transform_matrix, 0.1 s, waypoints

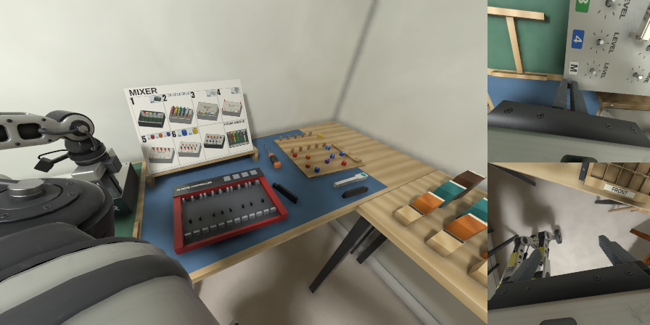R 294 -407 248, 0 0 -100, 0 -100 0, 110. L 116 555 98, 0 0 -100, 57 82 0, 8. Base. Head 40 37. Camera 106 56 457, 61 51 -61, 64 -77 0
right matrix: 1.000 0.000 0.000 0.294 0.000 -1.000 0.000 -0.407 0.000 0.000 -1.000 0.248; gripper: 0.110
left matrix: -0.820 0.572 0.000 0.116 0.572 0.820 -0.002 0.555 -0.001 -0.002 -1.000 0.098; gripper: 0.008
base: 0.000 0.000 0.000
head: 0.699 0.650

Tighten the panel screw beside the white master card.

left matrix: 0.019 1.000 -0.003 0.116 1.000 -0.019 -0.002 0.555 -0.002 -0.003 -1.000 0.099; gripper: 0.000
base: 0.000 0.000 0.001
head: 0.690 0.650
